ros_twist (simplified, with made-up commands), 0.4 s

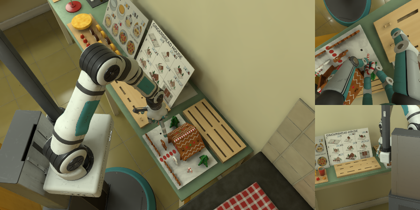R 337 325 128, 2 0 -100, 69 72 1, 3, tips 0 -9 146, 89 -29 145, 6 8 146, -6 7 147, -89 -29 145. Base. Camera 463 -302 1370, -9 50 -86, 99 9 -6

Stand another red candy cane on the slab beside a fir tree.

twist: {linear: {x: 0.025, y: -0.048, z: -0.050}, angular: {x: 0.02, y: 0.03, z: -0.90}}
gripper: {position: 0.000}
thumb: {thumb_x: 0.000, thumb_y: 0.000, thumb_z: 0.000}
index: {index_x: 0.000, index_y: 0.000, index_z: 0.000}
middle: {middle_x: 0.000, middle_y: 0.000, middle_z: 0.000}
ring: {ring_x: 0.000, ring_y: 0.000, ring_z: 0.000}
little: {little_x: 0.000, little_y: 0.000, little_z: 0.000}
cmd_vel: {linear: {x: 0.000, y: 0.000}, angular: {z: 0.000}}
